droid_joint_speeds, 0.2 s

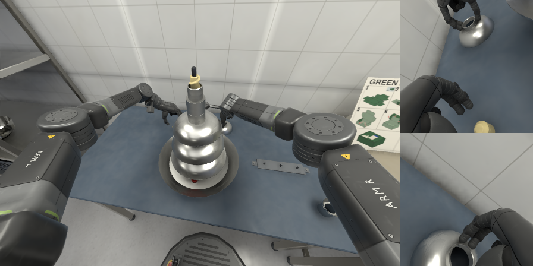R joints 95 1 -111 45 69 -49 60, 714 -5 49, 2 0 -100, 100 1 2, 43, tips 15 17 125, 24 76 126, 6 76 125, -10 40 66, -21 39 59. L joints 92 36 -98 46 128 -57 -63, 665 269 60, 0 0 -100, -50 87 0, 47, tips 15 -16 124, 24 -78 126, 6 -78 125, -10 -41 66, -22 -39 60. Torso joints 197. Base. Head 10 39. Camera 150 17 560, 66 13 -73, 17 -98 -2

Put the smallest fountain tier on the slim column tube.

[-0.03, -0.01, 0.00, -0.03, -0.01, 0.01, 0.00, 0.55, 0.000, 0.000, 0.000, 0.000, 0.000, 0.000, 0.000, 0.000, 0.000, 0.000, 0.000, 0.000, 0.000, 0.000, 0.000, 0.00, -0.01, 0.00, -0.02, 0.00, -0.01, -0.01, 0.51, 0.000, 0.000, 0.000, 0.000, 0.000, 0.000, 0.000, 0.000, 0.000, 0.000, 0.000, 0.000, 0.000, 0.000, 0.000, 0.000, 0.000, 0.000, 0.00, 0.00, 0.00]
